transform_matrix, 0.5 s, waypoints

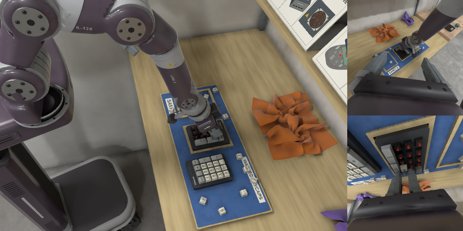R 497 -318 908, 46 -13 -88, 28 96 0, 21. L 368 -110 1161, 41 -74 -53, -87 -49 1, 94. Base. Camera 126 -725 1678, 29 54 -79, 88 -47 0
right matrix: -0.844 0.275 0.460 0.497 0.242 0.961 -0.131 -0.318 -0.478 0.000 -0.878 0.908; gripper: 0.021
left matrix: 0.267 -0.872 0.410 0.368 -0.462 -0.490 -0.739 -0.110 0.845 0.008 -0.534 1.161; gripper: 0.094
base: 0.000 0.000 0.000

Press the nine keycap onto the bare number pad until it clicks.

right matrix: -0.845 0.281 0.456 0.498 0.245 0.960 -0.138 -0.318 -0.476 -0.005 -0.879 0.906; gripper: 0.000
left matrix: 0.265 -0.872 0.412 0.369 -0.462 -0.490 -0.739 -0.110 0.846 0.005 -0.533 1.161
